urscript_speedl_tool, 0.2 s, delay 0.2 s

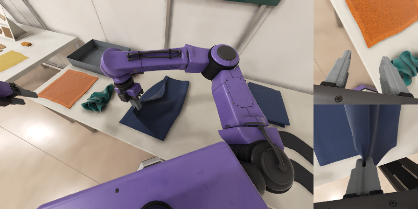R -87 414 257, 21 97 -15, 89 -26 -38, 4. L -596 394 287, -8 89 44, 85 -17 50, 50. Base. Head -17 57. Camera 1415, 0 84 54, 100 0 0

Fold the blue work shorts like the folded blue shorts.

speedl(in_tool([-0.015, -0.104, 0.064, -0.28, -0.03, 0.00]), a=5) # right
rq_move(255) # right
speedl(in_tool([0.000, 0.000, 0.000, 0.00, 0.00, 0.00]), a=5) # left
rq_move(118) # left
set_base([0.000, 0.000, 0.00])
set_head([0.00, 0.00])
